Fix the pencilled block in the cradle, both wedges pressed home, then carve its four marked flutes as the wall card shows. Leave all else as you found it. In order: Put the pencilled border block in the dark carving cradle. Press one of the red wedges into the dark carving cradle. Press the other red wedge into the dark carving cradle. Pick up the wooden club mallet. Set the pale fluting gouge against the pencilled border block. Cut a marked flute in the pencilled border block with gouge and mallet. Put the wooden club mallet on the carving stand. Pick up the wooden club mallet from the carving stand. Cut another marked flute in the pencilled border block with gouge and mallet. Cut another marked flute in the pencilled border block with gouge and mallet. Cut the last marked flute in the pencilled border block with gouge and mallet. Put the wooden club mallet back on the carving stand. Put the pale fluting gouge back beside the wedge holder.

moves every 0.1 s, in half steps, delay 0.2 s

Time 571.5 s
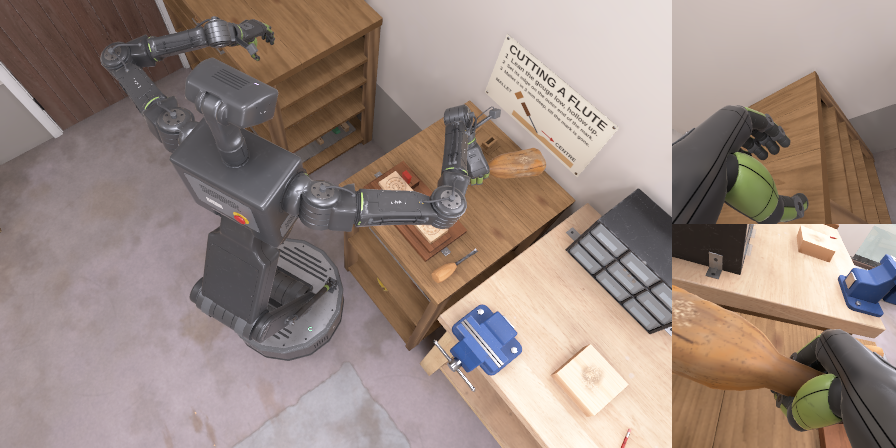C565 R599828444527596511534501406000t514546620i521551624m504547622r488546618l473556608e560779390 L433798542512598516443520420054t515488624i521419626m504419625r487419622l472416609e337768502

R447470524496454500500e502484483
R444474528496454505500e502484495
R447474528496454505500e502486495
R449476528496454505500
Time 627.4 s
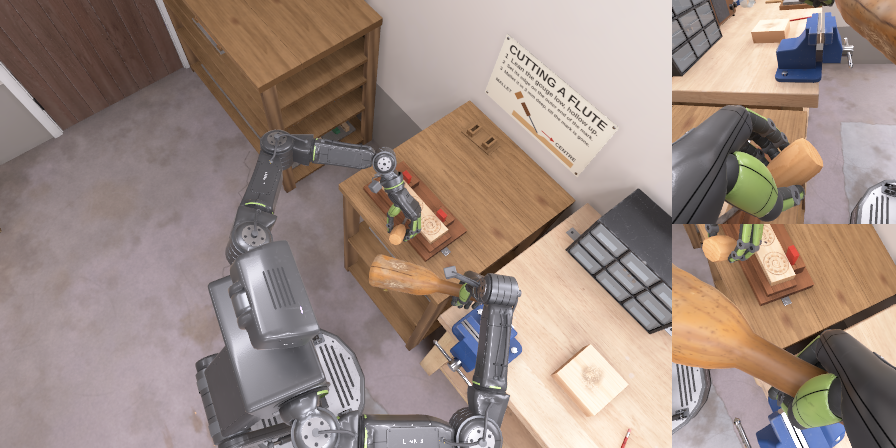C565 R567804336472590467526540588000t513547620i521544623m504544622r488546618l473547608e562770257 L536828393479586454411503546032t515478624i521430625m504431625r487436622l473434609e451782436

hold
R514528538504522495500
R527560579507542483500
R537574603505548479500
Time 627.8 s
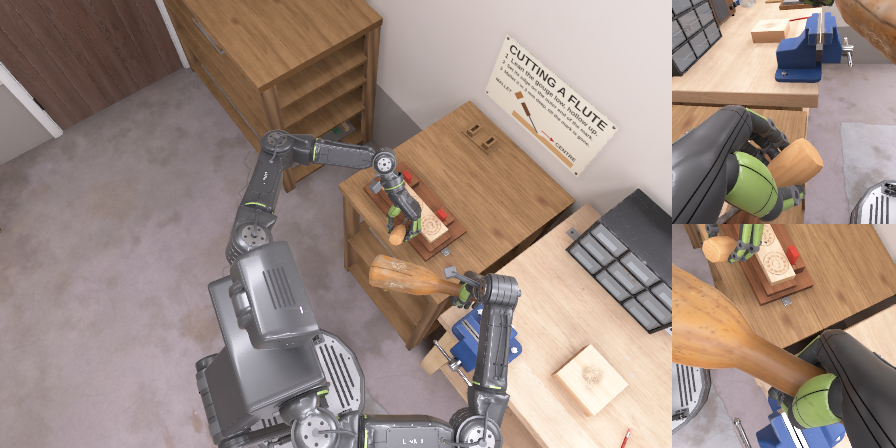C565 R567804337472591468528540588000t513547620i521544623m504544622r488546618l473547608e562770257 L536828393479586454411503546032t515478624i521430625m504431625r487436622l473434609e451782436

R533554587505538484500
R488480477505492509500e503496476 L497496495
R444408371504454529500e512476391 Lt509461485
R449410371504458525500e508476405
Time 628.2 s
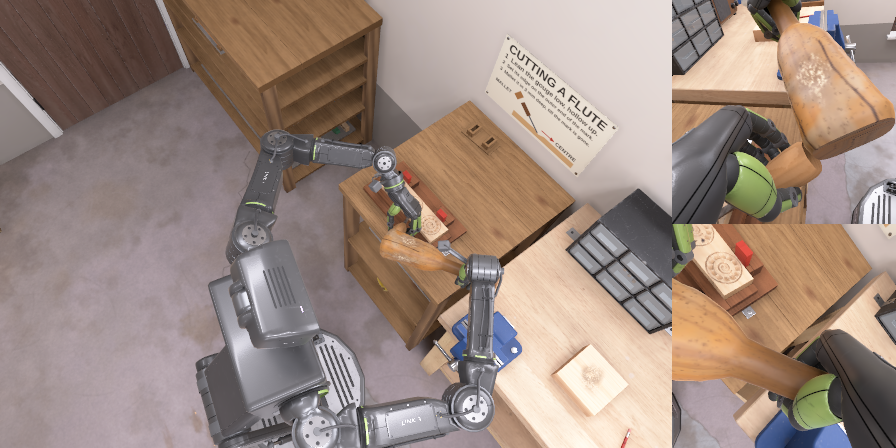C565 R573818355477594475552534579000t513546620i521542622m504544622r488546618l473548609e560773271 L536828395480587455411503546032t510478624i521431625m504431625r487434622l473434609e451782436

R473456437e501496463
R494488489502498508500
hold
hold
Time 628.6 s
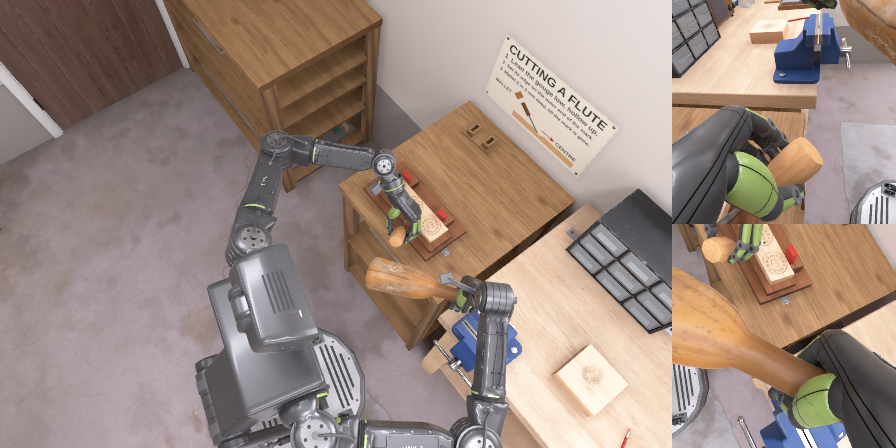C565 R565804334472591470528537588000t513547620i521544623m504544622r488546618l473547608e562770254 L536827391479587455412503546032t516478624i521430625m504431625r487436622l473434609e451782436

hold
hold
Li500523492r500503499
L497496495t503463485
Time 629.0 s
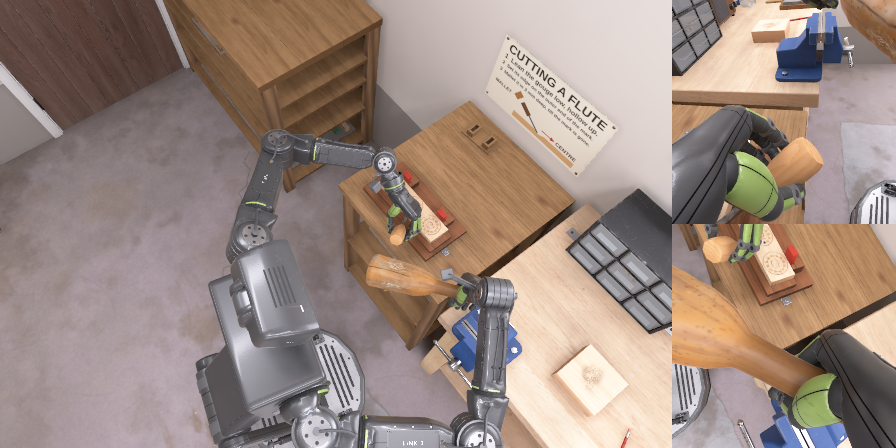C565 R565805336472591469528539588000t513547620i521544623m504544622r488546618l473547608e562770255 L536828393479586454411503546032t516477624i521430626m504431625r487436622l473434609e451782436

L498496496
L498496496
hold
hold
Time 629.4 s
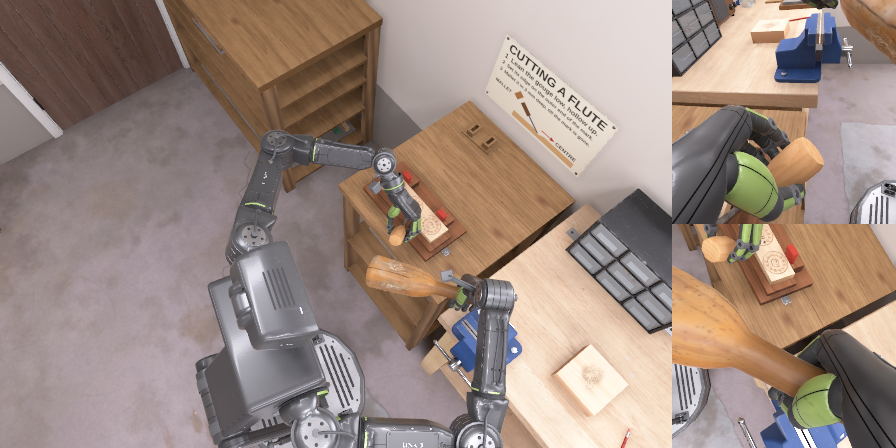C565 R565805335472591469528539588000t513547620i521544623m504544622r488546618l473547608e562770255 L536828393479586454411503546032t516477624i523430625m504431625r487436622l473434609e451782436

hold
L501492497
L503490501
L501496502
L500502500
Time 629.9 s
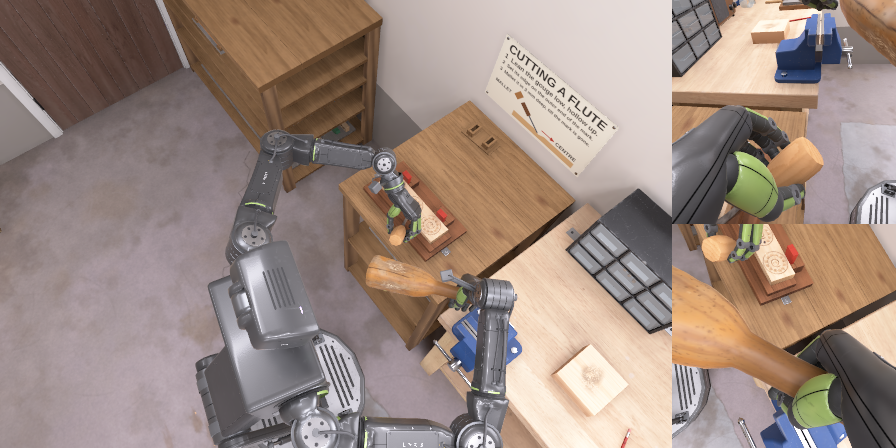C565 R565805335472591469528539588000t513547620i521544623m504544622r488546618l473547608e562770255 L536827393479586454411503546032t516477624i523430625m504431625r487436622l473434609e451782436

hold
hold
L498498496
hold
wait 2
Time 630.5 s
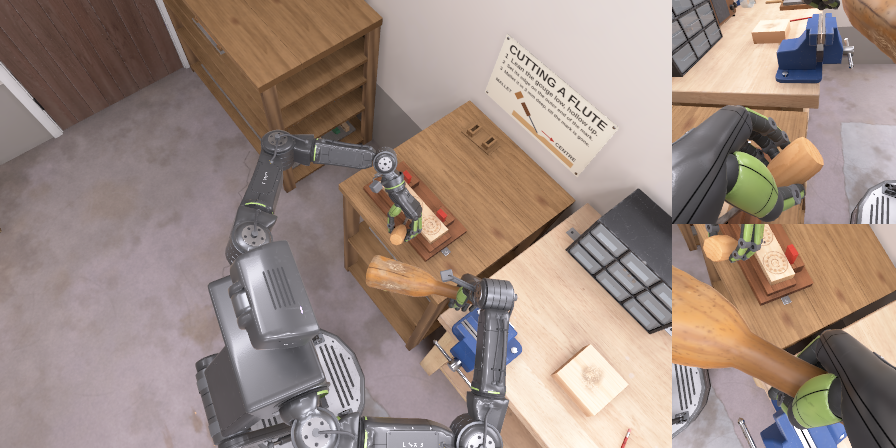C565 R565805335472591469528539588000t513547620i521544623m504544622r488546618l473547608e562770255 L537827393479586454411503546032t516477624i523430625m504431625r487436622l473434609e452782435

L497498499
L498498501
Lt502463486r501504499
L499498498
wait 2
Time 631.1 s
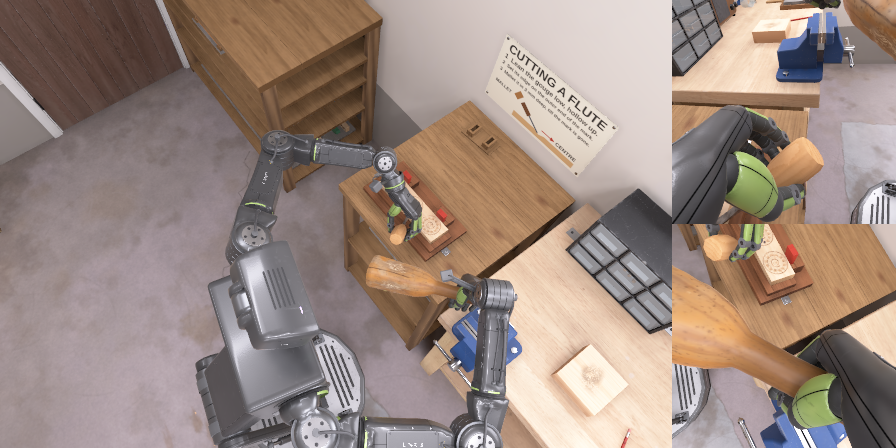C565 R565805335472591469528539588000t513547620i521544623m504544622r488546618l473547608e562770255 L537828394479586454411503546032t516477624i523430625m504431625r487436622l473434609e452783435

L497498495
hold
hold
hold
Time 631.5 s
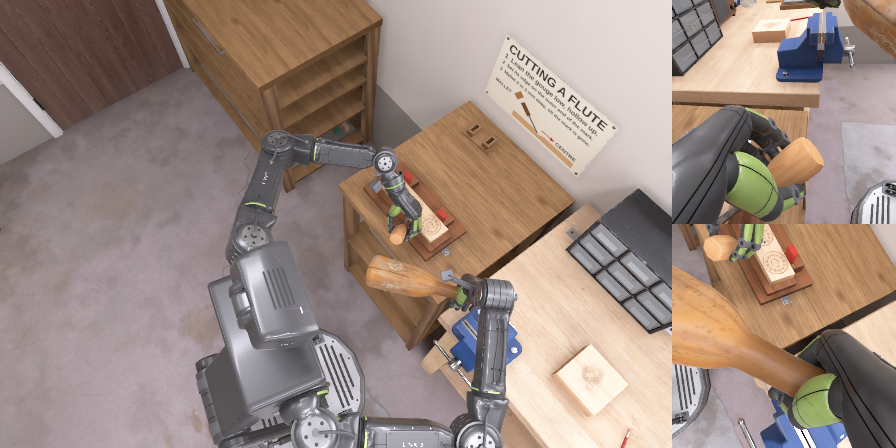C565 R565805335472591469528539588000t513547620i521544623m504544622r488546618l473547608e562770255 L537828393479586454411503546032t515477624i523430625m504431625r488436622l473434609e452783435

R520524541503520494500
R544552585503538485500
R552570608503546480500 L497498499
R538552588503538485500 L497500499
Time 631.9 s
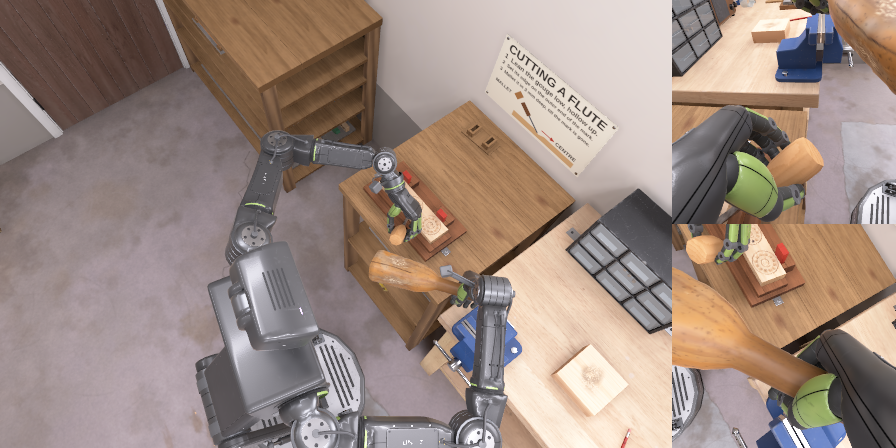C565 R568809341474592472538536585000t513547620i521544623m504545622r488546618l473547608e562770257 L536828393479587454411503546032t515477624i523430625m504431625r488435622l473434609e451783435

R488480477505492509500
R444408371504454529500 Lt509461485i498520493
R449412371504460525500e508474405
R471456438505482513500e502486465
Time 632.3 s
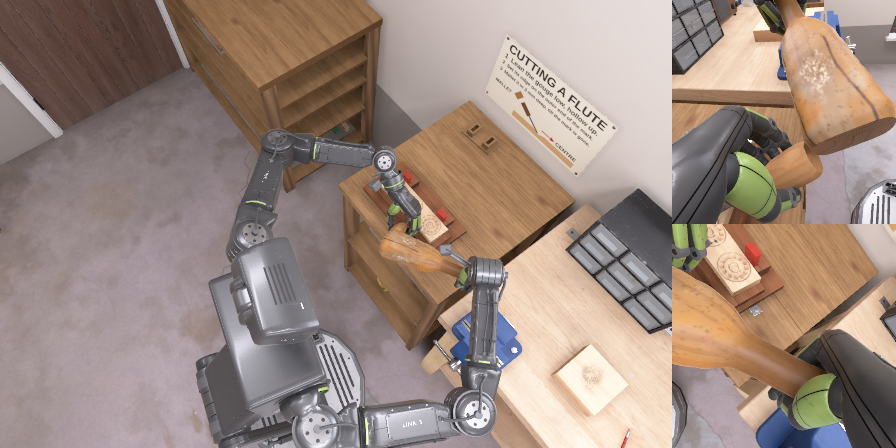C565 R571812347474593473543536583000t514547620i521544623m504544622r488546618l473547608e561773267 L536828395479586454411503546032t511478624i523432625m504431625r488434622l473434609e451783436

R494488489502498508500
hold
hold
hold
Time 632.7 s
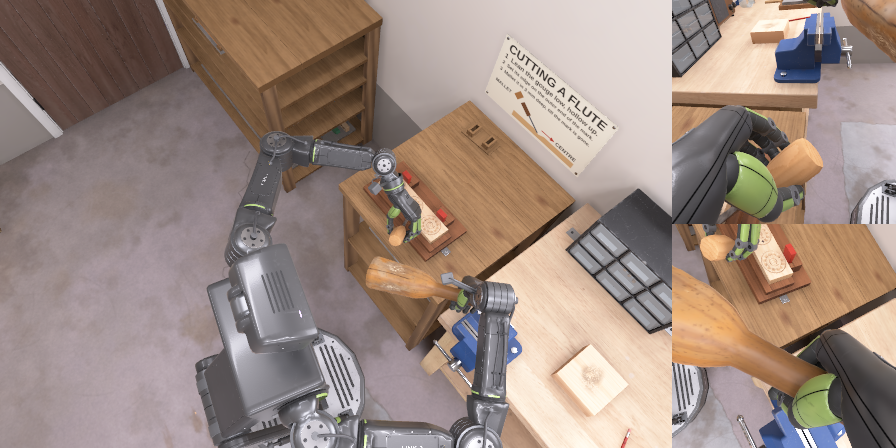C565 R566804334472591470529538588000t513547620i521543623m504545622r488546618l473547608e562770254 L536828392479587454411503546032t514478624i522430625m504431625r488435622l473434609e451783435

hold
R496492493
L497494495
L497494495
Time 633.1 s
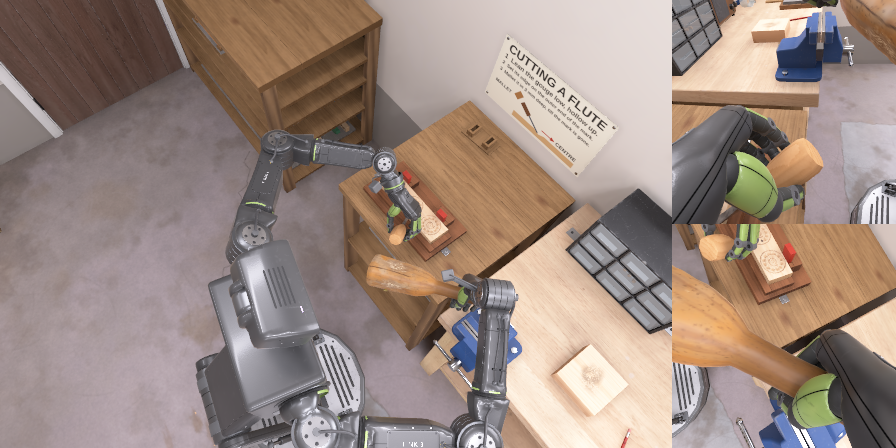C565 R566805335472591469529539587000t513547620i521543623m504545622r488546618l473547608e562770254 L536828393479586454411503546032t515478624i522430625m504431625r488435622l473434609e451783436

R498494501
hold
hold
hold
